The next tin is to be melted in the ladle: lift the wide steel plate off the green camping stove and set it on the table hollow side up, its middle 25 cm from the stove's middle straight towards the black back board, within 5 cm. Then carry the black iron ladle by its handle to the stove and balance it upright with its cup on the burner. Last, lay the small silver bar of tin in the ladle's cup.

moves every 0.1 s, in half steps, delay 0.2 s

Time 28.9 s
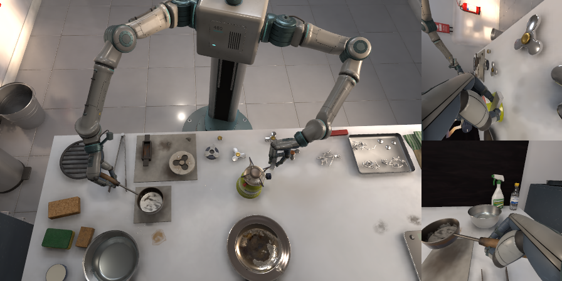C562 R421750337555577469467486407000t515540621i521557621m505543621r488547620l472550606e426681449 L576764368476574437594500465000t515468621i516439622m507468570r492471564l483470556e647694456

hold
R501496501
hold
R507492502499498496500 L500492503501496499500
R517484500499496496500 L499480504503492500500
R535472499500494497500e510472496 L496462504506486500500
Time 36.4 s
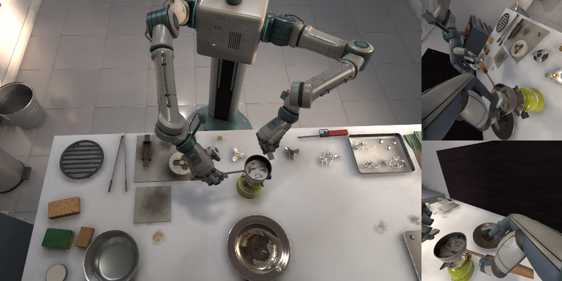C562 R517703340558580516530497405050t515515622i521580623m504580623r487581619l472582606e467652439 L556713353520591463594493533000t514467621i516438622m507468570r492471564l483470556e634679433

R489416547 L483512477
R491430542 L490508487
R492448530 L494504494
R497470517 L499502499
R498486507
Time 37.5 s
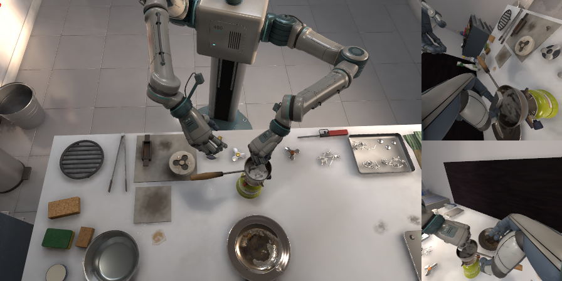C562 R514681352558580516530497405050t515515622i521580623m504580623r487581619l472582606e464638452 L551716347520590462594493533000t514467621i516438622m507468570r492471564l483470556e629680428

L494536497
L494536497
L497530497
L500526500
L500520500
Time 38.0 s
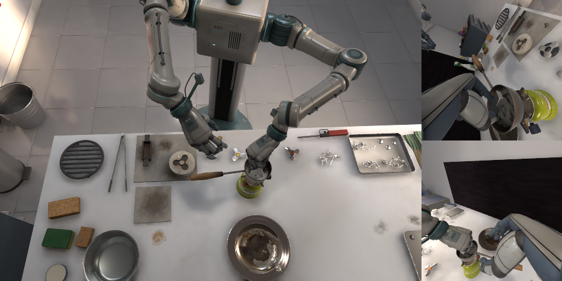C562 R514681352558580516530497405050t515515622i521580623m504580623r487581619l472582606e464638452 L550725346519590462595493532000t514467621i516438622m507468570r492471564l483470556e629682427

L500514500
L500510500t501489496i502511497r500500499
L500506500t500496499i500504499
Lt500501500i500499500r499500500l499500500
Lt500503500i499497500r499500500l499500500
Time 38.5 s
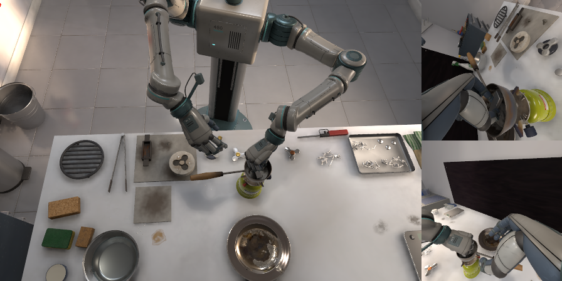C562 R514681352558580516530497405050t515515622i521580623m504580623r487581619l472582606e464638452 L550729346519590462595493532000t514467621i516438622m507468570r492471564l483470556e629683427

Lr500500499l501500500
Li500499500r501500500l501500500
Lt501501500i500498500m500499507r500500503l500499504
Lt501502501m500499506l500500505
Li500498501m499498511r499499509l500499510
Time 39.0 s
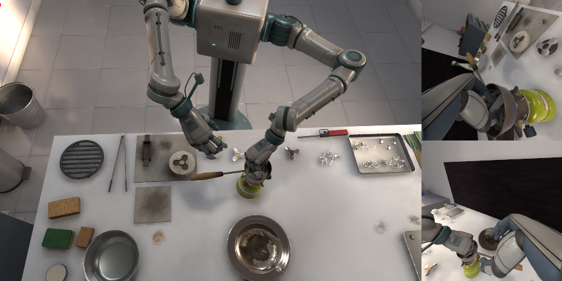C562 R514681352558580516530497405050t515515622i521580623m504580623r487581619l472582606e464638452 L550729346519590462595493532004t514470621i515435622m507468570r492471564l482470556e629683427

Lm499498507l500499505
L500494503r500499504l501500506
L500486503m500499503r500499503l501500505
L499472504m500499503r500499503
L499462504t501505500i500495500m500498505r500499503l500498504
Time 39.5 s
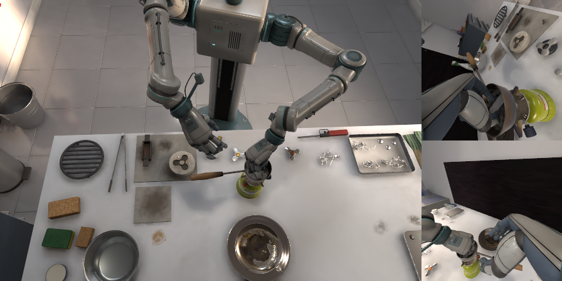C562 R514681352558580516530497405050t515515622i521580623m504580623r487581619l472582606e464638452 L550728347519590462595493532008t514472622i516433623m506466582r491470574l482469566e629683427

L506452509t501513500i500487500l500499502
L515446513m500499502
L529442522l500499501
L543444528
L558444533
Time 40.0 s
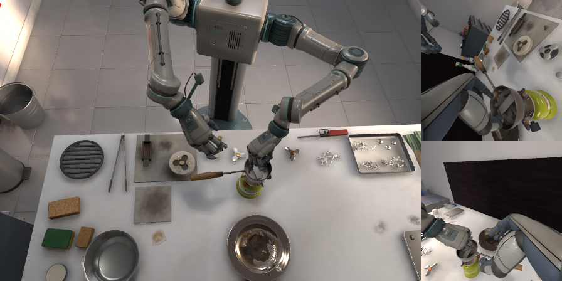C562 R514681352558580516530497405050t515515622i521580623m504580623r487581619l472582606e464638452 L552717349519590462595493532026t515484622i515421623m506464587r492469578l482468570e631680430

L563446533l500500501
L558452531
L548460526
L535472519
L521484510
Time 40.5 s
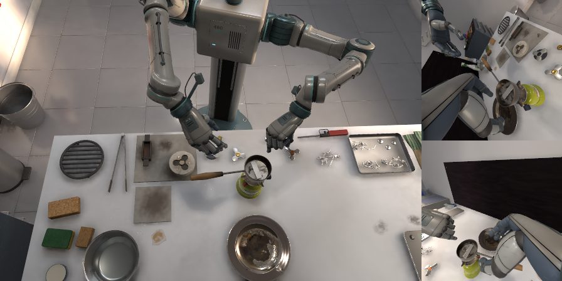C562 R514681352558580516530497405050t515515622i521580623m504580623r487581619l472582606e464638452 L567702358519590462595494532029t515485622i516420623m506464587r492469578l482468571e639680441

L510494504
hold
L500500500
hold
hold
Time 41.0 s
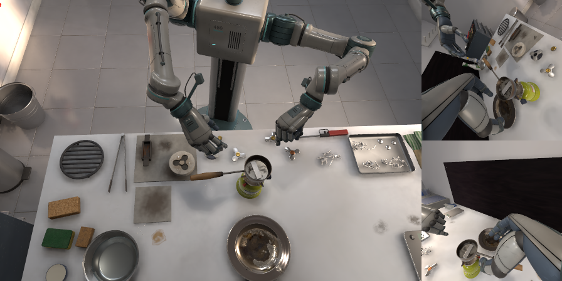C562 R514681352558580516530497405050t515515622i521580623m504580623r487581619l472582606e464638452 L571699360519591462594493532029t515486622i516420623m506464587r492469578l482468571e640681443

hold
hold
hold
hold
hold
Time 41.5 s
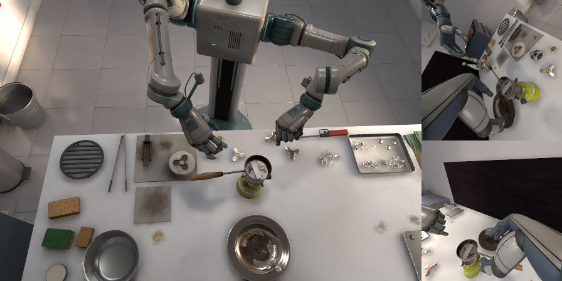C562 R514681352558580516530497405050t515515622i521580623m504580623r487581619l472582606e464638452 L571699360519591462594493532029t515486622i516420623m506464587r492469578l482468571e640681443

hold
hold
hold
hold
hold
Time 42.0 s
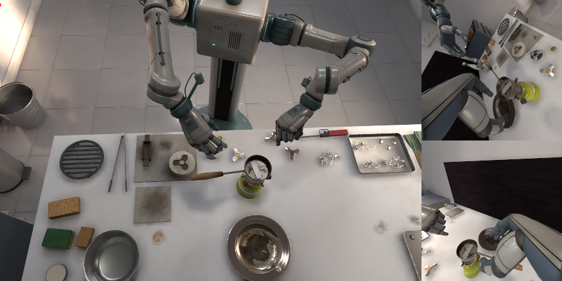C562 R514681352558580516530497405050t515515622i521580623m504580623r487581619l472582606e464638452 L571699360519591462594493532029t515486622i516420623m506464587r492469578l482468571e640681443

done
